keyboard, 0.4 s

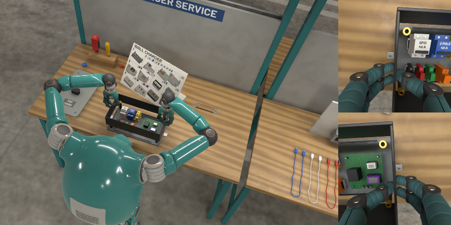R 103 1604 1069, -1 100 0, 95 1 -31, 0, tips 0 -7 144, 12 7 146, -12 7 146. L -216 1606 1173, 1 100 0, 95 -1 -32, 0, tips 0 8 144, 12 -6 146, -12 -6 146. Base. Camera 1737, 6 81 58, 100 -8 0

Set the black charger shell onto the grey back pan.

R> f34 s1 L> f33
